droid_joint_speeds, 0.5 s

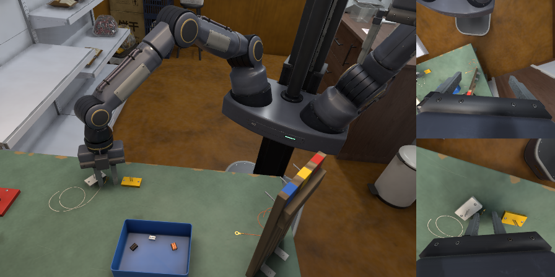R joints 8 61 -17 53 3 58 -63, 640 -347 13, 9 9 -99, -70 71 0, 28. L joints -21 9 2 69 -20 109 18, 395 205 440, 0 0 -100, 0 100 0, 110. Torso joints 493. Base. Camera 976 102 634, -69 -31 -65, -47 88 8

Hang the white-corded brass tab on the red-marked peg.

[0.00, 0.00, 0.00, 0.00, 0.00, 0.00, 0.00, 1.00, 0.00, 0.00, 0.00, 0.00, 0.00, 0.00, 0.00, 0.00, 0.000, 0.000, 0.000, 0.000]
